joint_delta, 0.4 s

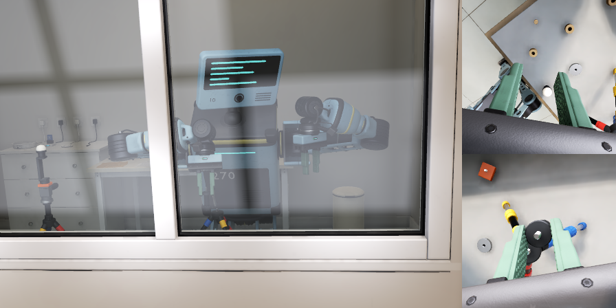R joints 131 25 -81 112 -101 94 -102, 507 -55 243, 40 5 -91, 12 -99 0, 26. L joints 136 58 -75 115 108 -111 104, 432 286 294, 1 1 -100, 68 -74 0, 36. Torso joints 334. Base. Camera 2051 221 643, -98 -12 -17, -11 99 -4

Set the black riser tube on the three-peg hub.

R519443524562535521562474 L500499500500500500500500 B500500500
